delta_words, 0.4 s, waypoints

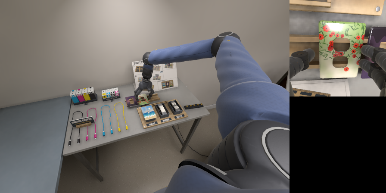R -11 733 765, -12 99 -3, -95 -12 -29, 88, tips 0 -56 176, 15 54 178, -15 55 178. Base. Head -32 43. Camera 1634, 0 69 73, 100 0 0

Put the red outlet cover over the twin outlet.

R down 4 tipaway 0 close 5t500505500i500496500m500496500 B500500500
